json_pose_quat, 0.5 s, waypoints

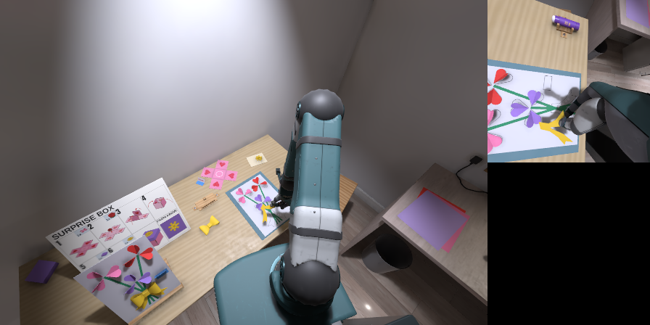R 399 -107 96, 18 57 -80, -23 -76 -60, 0, tips 15 40 124, 17 53 125, 6 44 66. Base. Camera 13 151 962, 61 -17 -78, -28 -96 0
{"arm": {"position": [0.399, -0.107, 0.096], "rotation": [0.313, -0.938, 0.140, -0.049], "gripper": 0.000, "thumb": [0.015, 0.040, 0.124], "index": [0.017, 0.053, 0.125], "middle": [0.006, 0.044, 0.066]}, "base": [0.000, 0.000, 0.000]}

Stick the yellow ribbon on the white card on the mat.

{"arm": {"position": [0.383, -0.138, 0.092], "rotation": [0.313, -0.937, 0.149, -0.052], "thumb": [0.015, 0.045, 0.123], "index": [0.017, 0.049, 0.123]}}
